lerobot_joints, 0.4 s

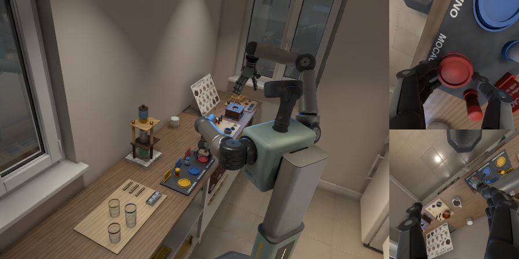R joints 156 11 -142 79 -84 67 40, 525 -196 562, 0 0 -100, 0 100 0, 126, tips 0 -75 145, 23 74 147, 0 74 147, -23 74 147. L joints 83 -7 -117 44 -67 15 25, 613 -6 41, -3 -1 -100, 51 86 -2, 67, tips 0 44 145, 23 -35 147, 0 -40 147, -23 -33 146. Torso joints 791. Base. Camera -645 906 1198, 72 -47 -52, -50 -86 9
{"right_j1.pos": 155.9, "right_j2.pos": 11.4, "right_j3.pos": -141.9, "right_j4.pos": 79.4, "right_j5.pos": -83.9, "right_j6.pos": 66.6, "right_j7.pos": 39.5, "right_grip.pos": 100, "right_thumb_x.pos": 0.0, "right_thumb_y.pos": -75.3, "right_thumb_z.pos": 145.1, "right_index_x.pos": 23.0, "right_index_y.pos": 73.6, "right_index_z.pos": 146.7, "right_middle_x.pos": 0.0, "right_middle_y.pos": 73.6, "right_middle_z.pos": 146.7, "right_ring_x.pos": -23.0, "right_ring_y.pos": 73.6, "right_ring_z.pos": 146.7, "left_j1.pos": 83.4, "left_j2.pos": -6.9, "left_j3.pos": -116.8, "left_j4.pos": 44.1, "left_j5.pos": -66.9, "left_j6.pos": 14.9, "left_j7.pos": 24.7, "left_grip.pos": 53, "left_thumb_x.pos": 0.0, "left_thumb_y.pos": 43.8, "left_thumb_z.pos": 144.8, "left_index_x.pos": 23.0, "left_index_y.pos": -35.4, "left_index_z.pos": 146.5, "left_middle_x.pos": 0.0, "left_middle_y.pos": -40.5, "left_middle_z.pos": 146.6, "left_ring_x.pos": -23.0, "left_ring_y.pos": -32.6, "left_ring_z.pos": 145.8, "t1.pos": 791.2, "forward.pos": 0.0, "left.pos": 0.0, "turn_left.pos": 0.0}

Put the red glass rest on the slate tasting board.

{"right_j1.pos": 155.9, "right_j2.pos": 11.4, "right_j3.pos": -142.0, "right_j4.pos": 79.3, "right_j5.pos": -83.9, "right_j6.pos": 66.6, "right_j7.pos": 39.5, "right_grip.pos": 100, "right_thumb_x.pos": 0.0, "right_thumb_y.pos": -75.3, "right_thumb_z.pos": 145.1, "right_index_x.pos": 23.0, "right_index_y.pos": 73.6, "right_index_z.pos": 146.8, "right_middle_x.pos": 0.0, "right_middle_y.pos": 73.6, "right_middle_z.pos": 146.8, "right_ring_x.pos": -23.0, "right_ring_y.pos": 73.6, "right_ring_z.pos": 146.8, "left_j1.pos": 82.5, "left_j2.pos": -7.7, "left_j3.pos": -117.5, "left_j4.pos": 42.5, "left_j5.pos": -66.4, "left_j6.pos": 15.2, "left_j7.pos": 24.2, "left_grip.pos": 41, "left_thumb_x.pos": 0.0, "left_thumb_y.pos": 34.0, "left_thumb_z.pos": 144.0, "left_index_x.pos": 23.0, "left_index_y.pos": -31.6, "left_index_z.pos": 145.7, "left_middle_x.pos": 0.0, "left_middle_y.pos": -31.1, "left_middle_z.pos": 145.7, "left_ring_x.pos": -23.0, "left_ring_y.pos": -30.9, "left_ring_z.pos": 145.5, "t1.pos": 791.2, "forward.pos": 0.1, "left.pos": 0.0, "turn_left.pos": 0.0}
